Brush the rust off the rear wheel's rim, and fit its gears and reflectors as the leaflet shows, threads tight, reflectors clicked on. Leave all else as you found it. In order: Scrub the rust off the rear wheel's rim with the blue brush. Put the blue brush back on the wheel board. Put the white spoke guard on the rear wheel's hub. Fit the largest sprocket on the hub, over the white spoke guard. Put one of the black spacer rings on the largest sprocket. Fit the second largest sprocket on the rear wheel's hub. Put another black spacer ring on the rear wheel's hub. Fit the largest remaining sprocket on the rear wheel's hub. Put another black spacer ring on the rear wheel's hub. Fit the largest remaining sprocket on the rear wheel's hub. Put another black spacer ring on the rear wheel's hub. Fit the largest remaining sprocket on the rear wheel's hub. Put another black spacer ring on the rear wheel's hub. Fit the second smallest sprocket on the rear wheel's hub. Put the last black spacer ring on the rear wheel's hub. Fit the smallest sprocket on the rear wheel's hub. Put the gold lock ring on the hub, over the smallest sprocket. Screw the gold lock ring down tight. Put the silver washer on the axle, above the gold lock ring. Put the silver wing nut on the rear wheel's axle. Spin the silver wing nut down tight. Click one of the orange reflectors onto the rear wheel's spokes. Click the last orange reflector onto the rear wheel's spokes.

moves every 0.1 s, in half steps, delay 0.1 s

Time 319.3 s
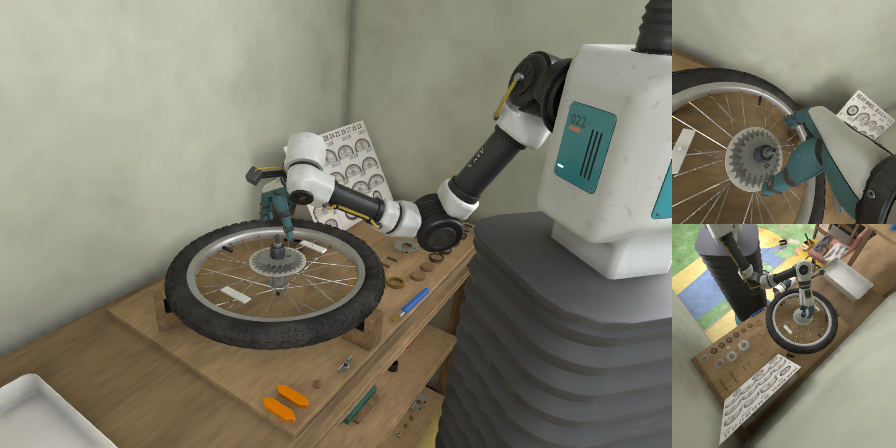C527 R476623493503600503445500584096t515490624i524604625m506604625r490540566l478539559e564610480

B448491486
B442491485
B443491485
B448492486
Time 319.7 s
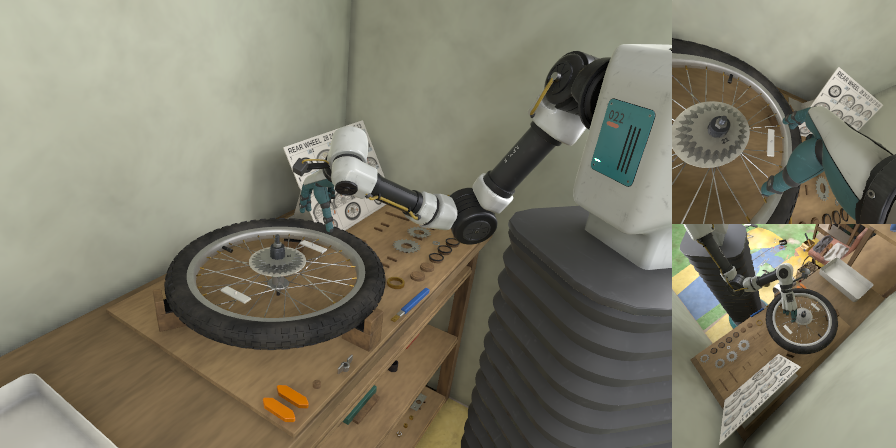C527 R503622509502600502449499586096t515490624i524604625m506604625r490540566l478539559e589610491

B459494489
B472496493
B487498496
hold
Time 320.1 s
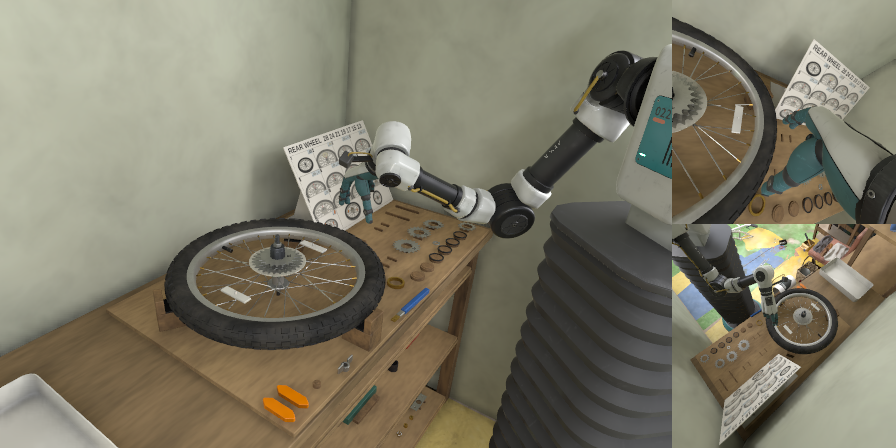C527 R520622517502600502451499587096t515490624i524604625m506604625r490540566l478539559e602610495

hold
hold
hold
hold
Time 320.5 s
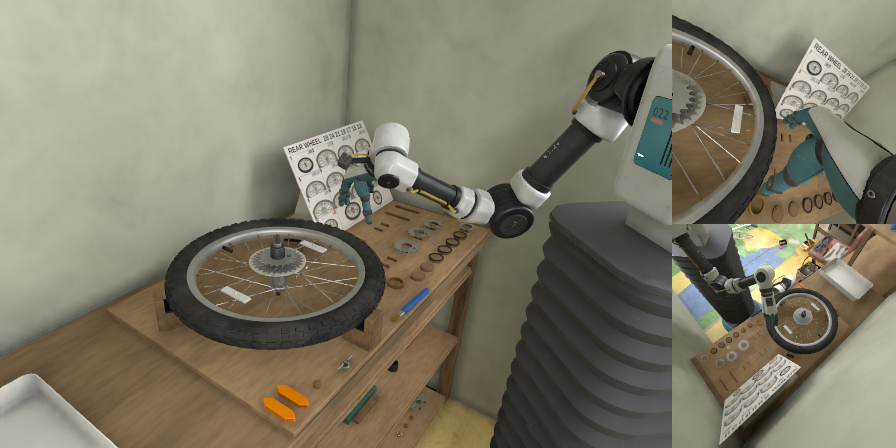C527 R518623517503600502451499587096t515490624i524604625m506604625r490540566l478539559e602610496

hold
hold
hold
R516508504t500505501i500497501m500496500
